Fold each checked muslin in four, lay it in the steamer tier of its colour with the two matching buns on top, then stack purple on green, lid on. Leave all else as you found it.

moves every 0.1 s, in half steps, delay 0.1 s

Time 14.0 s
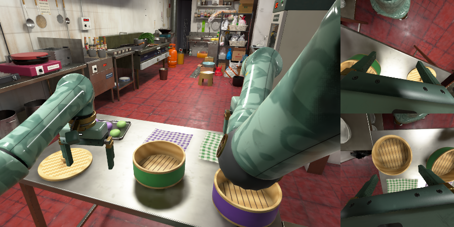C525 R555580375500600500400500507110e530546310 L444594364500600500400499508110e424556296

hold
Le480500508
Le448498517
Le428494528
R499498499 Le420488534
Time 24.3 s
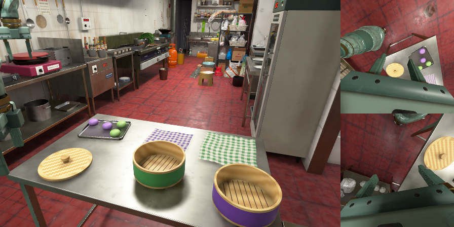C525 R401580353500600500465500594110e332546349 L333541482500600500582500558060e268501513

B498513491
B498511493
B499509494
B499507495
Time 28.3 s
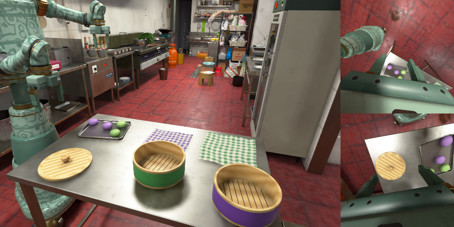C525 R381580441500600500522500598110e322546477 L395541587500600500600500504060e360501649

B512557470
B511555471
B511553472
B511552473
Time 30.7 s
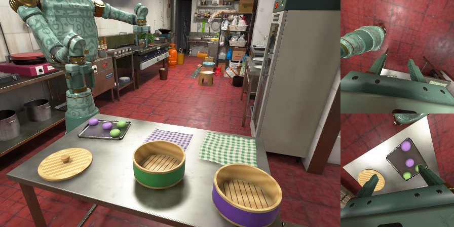C525 R393580488500600500550500586110e347546539 L450541622500600500596500473060e434501691

B508518484
B511522480
B513526475
B515531470
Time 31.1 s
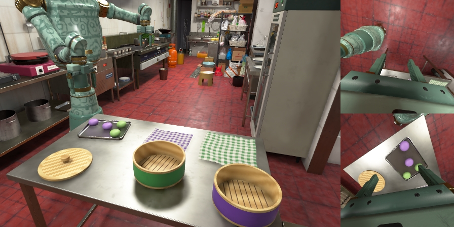C525 R394580490500600500555500584110e351546543 L459541621500600500595500468060e448501690

B517535467
B520539463
B522543459
B523547456
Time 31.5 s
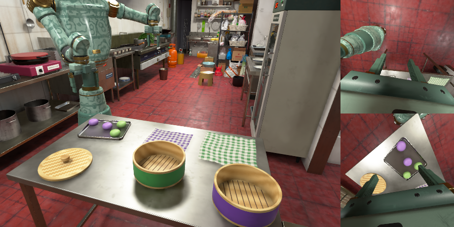C525 R397580493500600500563500577110e360546551 L475541617500600500591500458060e472501686

B524549454
B527553450
B529555447
B530558445
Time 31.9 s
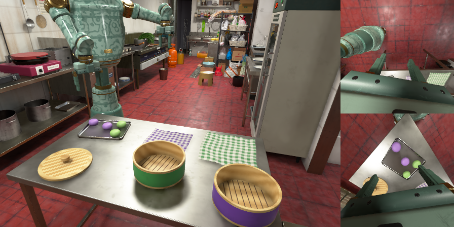C525 R400580497500600500574500567110e373546560 L496541608500600500584500445060e505501677

B530559444
B532562441
B533562441
B533564439
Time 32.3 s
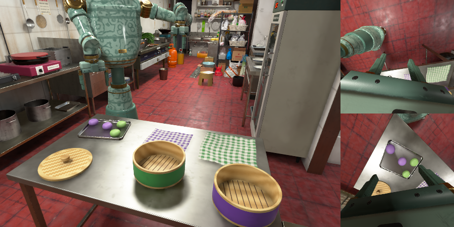C525 R406580501500600500585500553110e390546568 L519541594500600500573500432060e540501660

B534565437
B534565437
B535565438
B534565439
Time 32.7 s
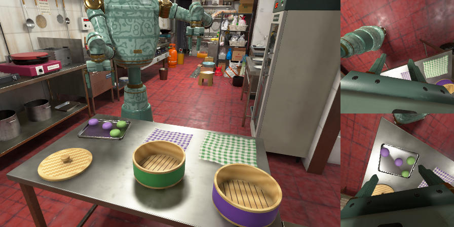C525 R413580504500600500593500536110e410546573 L542541574500600500559500419060e574501635

B534565438
B533564438
B532562441
B532561442
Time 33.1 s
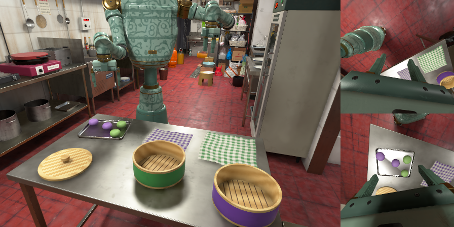C525 R420580506500600500598500518110e430546575 L559541551500600500543500410060e603501605

B530558445
B529556447
B528553449
B526551452
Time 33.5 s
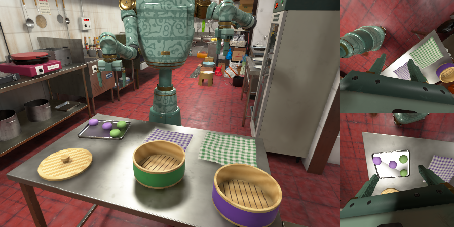C525 R426580507500600500600500501110e447546572 L571541527500600500527500404060e623501574

B524548455
B523545457
B520541461
B518537465
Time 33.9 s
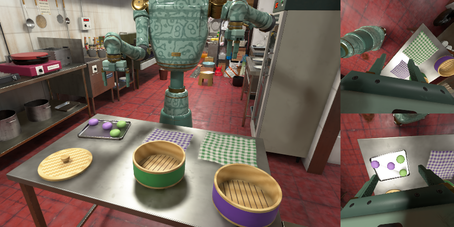C525 R432580506500600500599500488110e461546569 L578541507500600500514500401060e635501547

B516533469
B514528473
B512524477
B509519482
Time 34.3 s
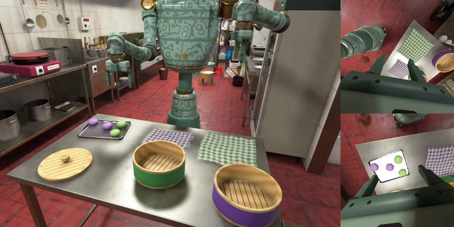C525 R435580505500600500598500479110e469546566 L581541493500600500504500400060e641501529

B507515486
B505510491
B502506495
hold
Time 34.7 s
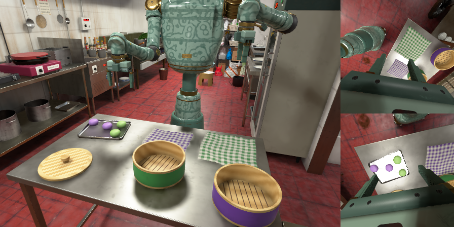C525 R437580505500600500597500475110e472546564 L582541487500600500501500400060e643501522

hold
hold
hold
hold
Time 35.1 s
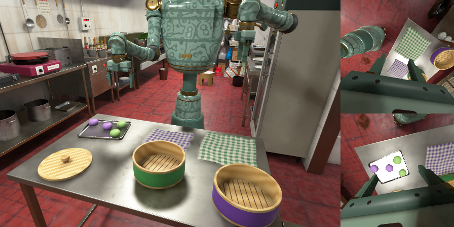C525 R436580505500600500597500475110e472546564 L582541487500600500501500400060e643501523

hold
hold
hold
R499500501501498501500
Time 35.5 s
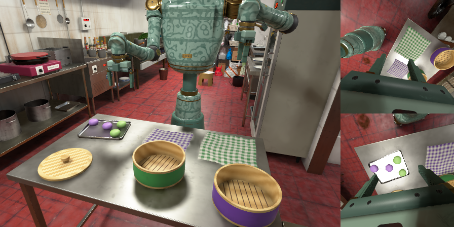C525 R436580505500600500597500475110e472546564 L582541487500600500501500400060e643501523

R493500504503492506500
R486502505504484513500
R477502507506476519500
R467500508509468524500
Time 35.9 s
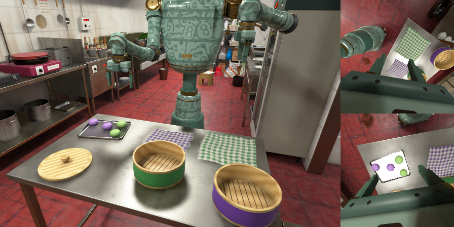C525 R434580506493600502598507484110e472547565 L582541487500600500501500400060e643501523

R460498509511458530500e499506511
R456496508517450536500e501508513
R452490503522442542500e498510515
R450482499527434548500e495512518
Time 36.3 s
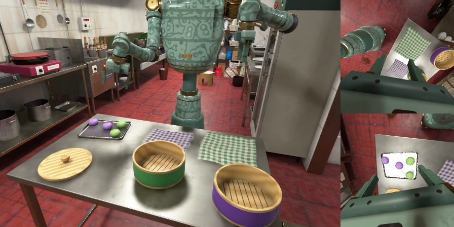C525 R425580507468595506593530519110e471548568 L582541487500600500501500400060e643502523

R451472491533428551500e495512521
R456462481540422556500e495512524
R466454469548416562500e493514528
R481446458556414568500e493516531
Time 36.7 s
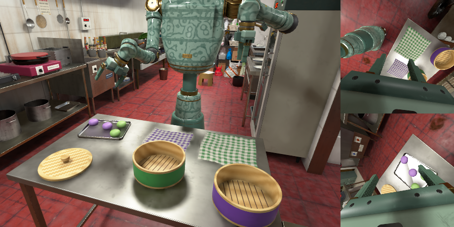C525 R415573504431573499550547573110e470551573 L582541487500600500501500400060e643501523

R498438445563412575500e491514532
R519428432565414581500e487514533
R543418423566416591500e484512533
R566404415564420601500e477510531
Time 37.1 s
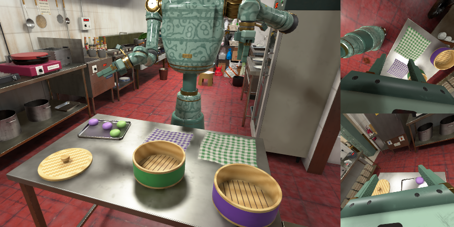C525 R417559491410531470471509595110e467554580 L582541487500600500501500400060e643502523

R592398411556426606500e472506523
R619398408546430607500e470500511
R643408405535434604500e469492496
R662418402525434596500e472484475
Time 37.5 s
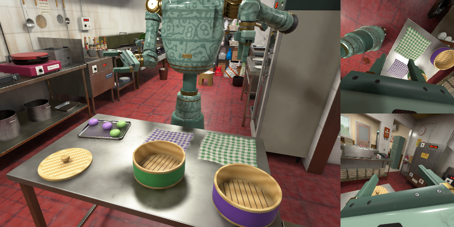C525 R435540474427489432446447565110e463554583 L582541487500600500501500400060e643501523

R678432401517432587500e475478455
R684444411512432578500e477470442
R689458429509434578500e478464437
R685474451506434578500e480458437
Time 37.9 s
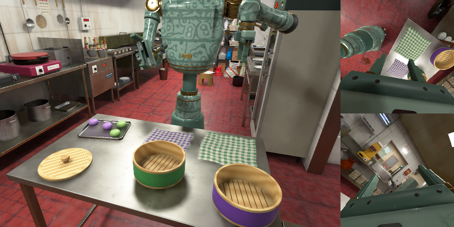C525 R478524452492469405478408532110e458548570 L582541487500600500501500400060e643501523

R677492472505434580500e482454438
R658510492503438581500e482452441
R640528508502438582500
R615542520500440581500
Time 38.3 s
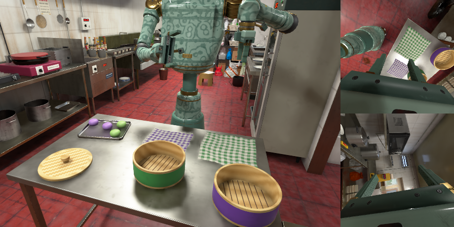C525 R515525447550485415523407530110e455538558 L582541487500600500501500400060e643501523

R586552530499442579500
R558560537499444579500
R528564540499448576500
R501564540501450575500
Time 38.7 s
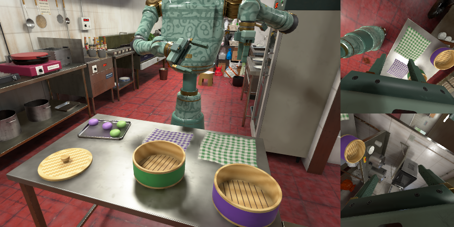C525 R532536453577518439553429546110e453529550 L582541487500600500501500400060e643501523

R476558536501452572500
R456550532501454569500
R439542528504458567500
R427532523504462561500
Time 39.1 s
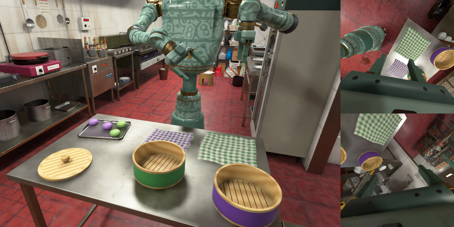C525 R527550461573560467562463569110e451517543 L582541487500600500501500400060e643501523

R418520520504464558500
R414510518506468554500
R413500514506472548500
R415492510506476546500
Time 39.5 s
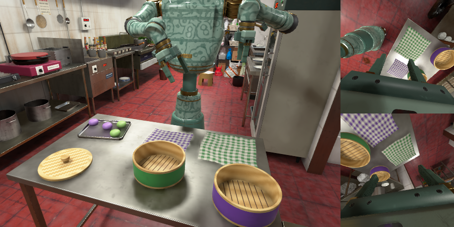C525 R508556466542590487550489586110e450505538 L582541487500600500501500400060e643501523

R420484507507478540500
R427480506508482536500
R435480505507484531500
R445480504504486526500
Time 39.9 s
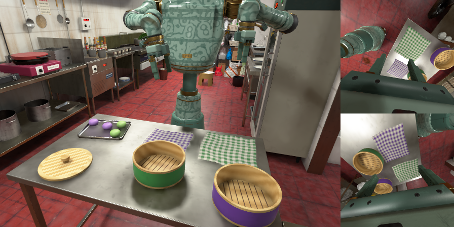C525 R490554468516599496538497593110e450497535 L582541487500600500501500400060e643501523

R455480503505490520500
R464482503503494516500
R477488502502496511500
R489494502
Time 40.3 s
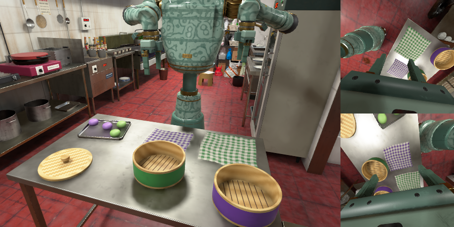C525 R481550468502600500531500595110e449494535 L582541487500600500501500400060e643501523

hold
hold
R500498500
hold
R501498501500500500460 L497500500
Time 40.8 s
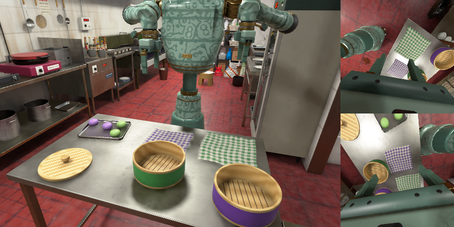C525 R480550468500600500531500595110e449494535 L582541487500600500501500400060e643501523

R500498503501500501460 L482502492500502500500
R500498503501500501460 L461504484500506500500
R500498500500500500488 L439508474500508500500
L422510465500510500500
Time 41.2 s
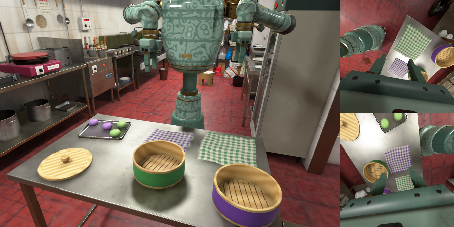C525 R480550469500600500531500595060e450493535 L574542483500600500497500400060e636504517

R499500501 L414510462499512499500
L413510460497512500500
L414510462499512501500e408522467
L414512462499514501500
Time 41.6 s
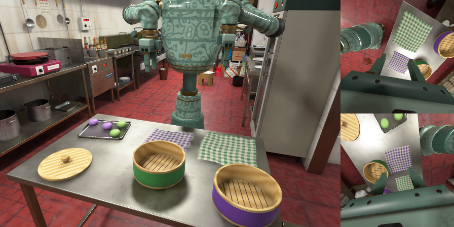C525 R480550469500600500531500595060e449494535 L555544475500600500488500401060e617507508

L410512460499514501500
L410510460497512500500
L413510460497512500500
L411510462499512501500
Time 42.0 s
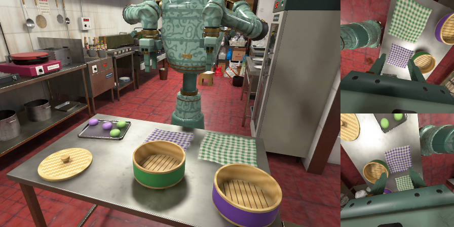C525 R480550469500600500531500595060e450494535 L536547466501600501478501402060e595509504

L414510462499512501500
L418510463497510500500
L435508470496508501500
L456504481497506503500
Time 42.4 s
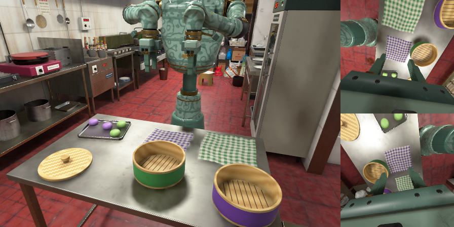C525 R480550469500600500531500595060e450494535 L519550458501600501471501404060e573506505

L479502489499504501500
hold
hold
hold
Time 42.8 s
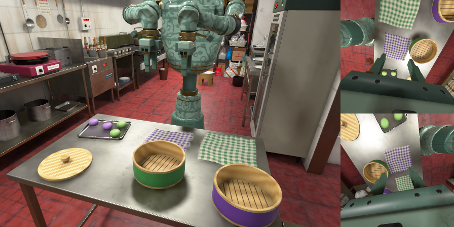C525 R480550469500600500531500595060e450494535 L517550457500600500469500405060e569504505

hold
hold
L500498503
hold
R500498503
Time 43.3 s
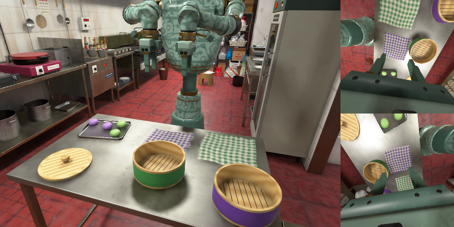C525 R480550469500600500531500595060e450494535 L517550457500600500470500405060e570504505

hold
hold
L501498501
hold
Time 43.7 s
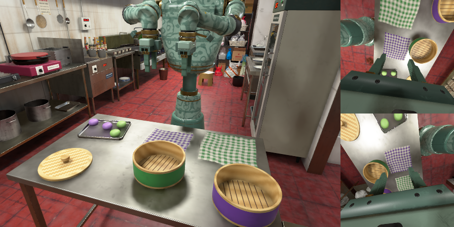C525 R480550469500600500531500595060e449494535 L517550457500600500469500405060e570504505

hold
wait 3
R501504501 L501504501
R501514501e500520500 L501512501e500516500
R500522500e499534499 L500522500e500528497
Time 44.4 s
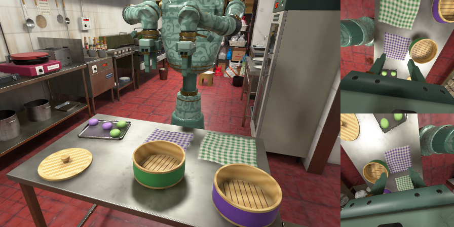C525 R480551469500600500531500595060e449495535 L517551457500600500469500405060e570506505

R499530501e499540499 L499532501e500536497
R497536500e497542500 L500538500e500538497
R500546500e499546499 L500544500e501542499
R501550501e499550499 L501548501e502546496
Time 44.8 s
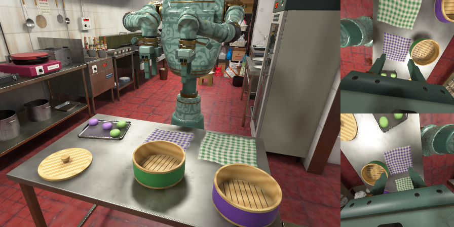C525 R480560469500600500531500595060e449505535 L517560457500600500470500405060e570514505

R501540501e497546497 L500540500e502544496
R500536500e494542497 L500536500e503542494
R499540501e494544497 L501540501e503544494
R500538503e494542497 L501538501e503542494
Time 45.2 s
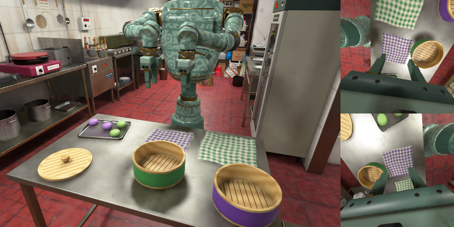C525 R480569469500600500531500595060e448515534 L517569457500600500469500405060e571524504

R501536501e494540497 L500536500e503540494
R500534500e496540496 L500534500e502538493
R500536500e496540496 L501536501e505540493
R500536500e493540495 L500536503e505540493
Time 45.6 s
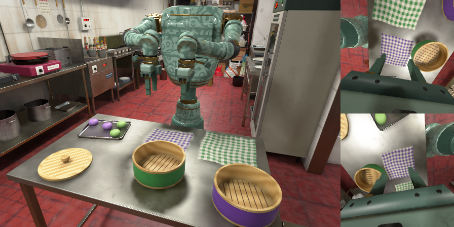C525 R480577469500600500531500595060e447524534 L517577457500600500469500405060e572533503

R501536501e493540495 L499536501e503540492
R500536503e493542495 L500538500e503540492
R499536501e493540495 L501536501e503540492
R501534501e495536494 L501534501e503538492
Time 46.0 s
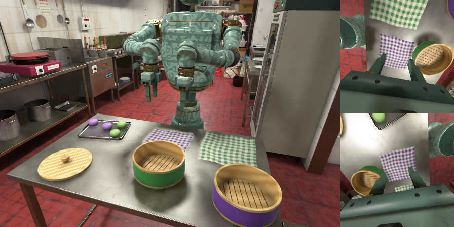C525 R480585469500600500531500595060e445533533 L517586457500600500470500405060e573542501

R501534501e495536494 L501534501e503538492
R500532500e492536494 L500532500e505536490
R500536500501500499500e492538494 L500536500501500499500e505538490
R500538503e490542492 L500538503e506542489
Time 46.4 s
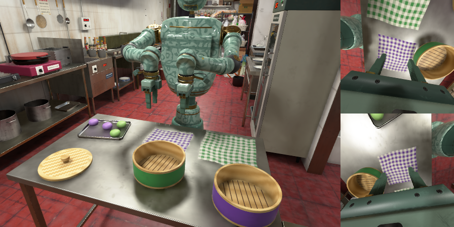C525 R480593469500600501531499595060e443541532 L517593457501600500470501405060e574550499

R500540503e489544494 L499538501e508544488
R500542500e490544492 L500542500e509544486
R500540500e490544492 L501542501e511544488
R501540501e490544492 L501542501e511544488
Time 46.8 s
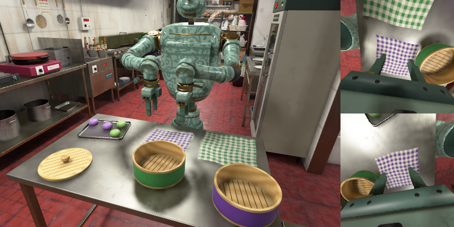C525 R480602469500600501531499595060e441551530 L517603457501600501470501405060e576560496

R501540501e488542492 L499538501e509540486
R501540501e488542492 L500540500e511540485
R500540500e488540492 L501540501e512538484
R499540501e486540491 L501540501e512538484
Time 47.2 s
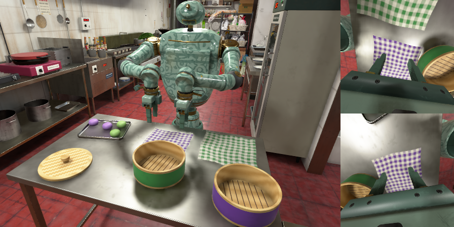C525 R480611469500600501531499595060e438560528 L517612457501600501469501405060e578568493

R500534503e486536491 L500532500e512534481
R501526501e485532489 L501526501e512528481
R501516501499500501500e490518492 L501516501e511514485
Re494506497 Le508500490
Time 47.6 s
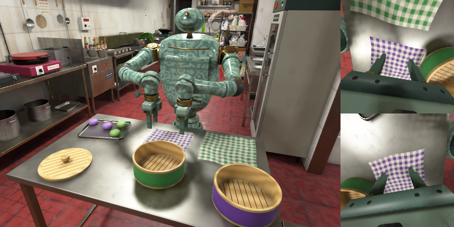C525 R480618469500600500531500595060e435566526 L517618457501600501469501405060e580574489

L500498503499500501500
hold
hold
hold
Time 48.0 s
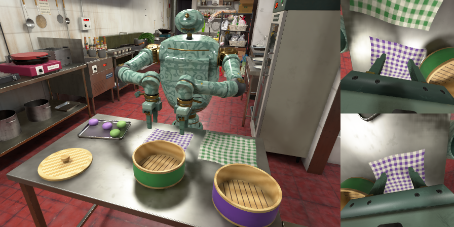C525 R480617469500600500531500595060e435566526 L517618457500600500469500405060e581574489

hold
R500506497 L496506496
R495518488500502500500 L489518488500502500500
R492538483 L485536484
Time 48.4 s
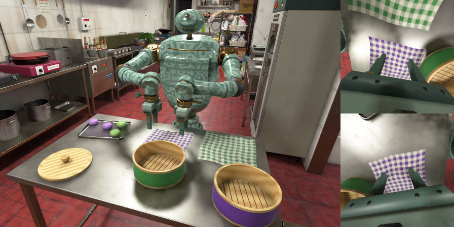C525 R479619468500600500531500595060e436567526 L516619456500600500469500405060e579574489

R494558484 L485554484500502500500
R496564490 L491558490
R497556497 L496552496
R500546500 L500544500
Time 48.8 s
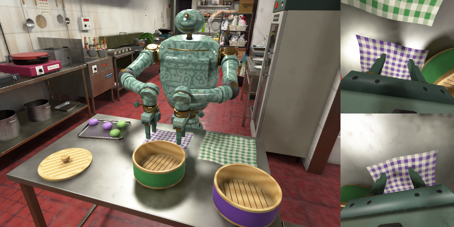C525 R478632465500600501531499595060e439574526 L514631453500600501468501405060e574580492

R501540501 L500538503
R501530501 L500528500
R501516501 L500516500
R499508501 L501508501
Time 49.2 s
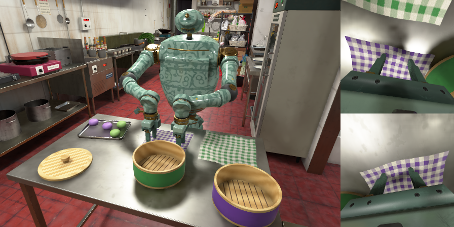C525 R479638465500600500531500595059e441577527 L513637453500600500468500405060e573583493

L501506501
L500508500
R499506501
hold
hold
L501506501
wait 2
